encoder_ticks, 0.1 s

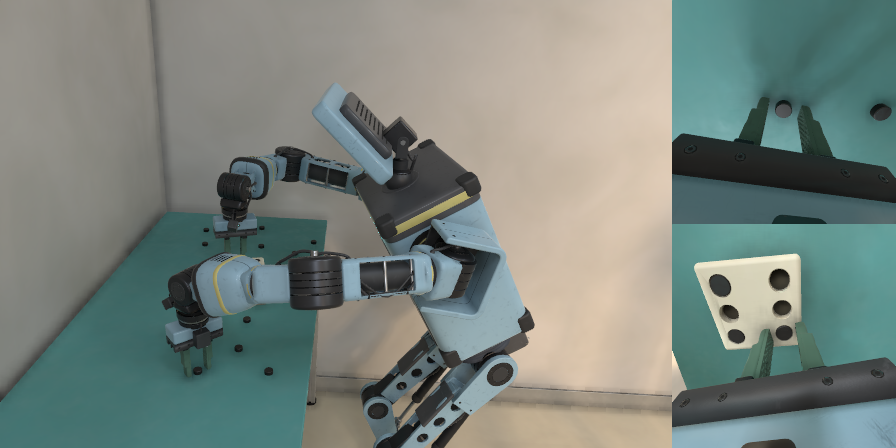R joints 127 30 -91 95 -84 93 -37, 529 -133 112, 1 -1 -100, 98 20 1, 29. L joints 132 28 -120 76 -72 71 -19, 606 214 16, -1 0 -100, -87 -50 1, 36. Torso joints 382. Base. Camera 477 1219 786, -15 -91 -39, -99 14 5
3487,2395,1014,3126,1093,3104,1627,29,3549,2368,682,2908,1234,2857,1834,36,382,0,0,2048

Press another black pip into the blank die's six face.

3487,2394,1015,3126,1093,3105,1627,34,3549,2368,682,2908,1234,2857,1834,36,382,0,0,2048
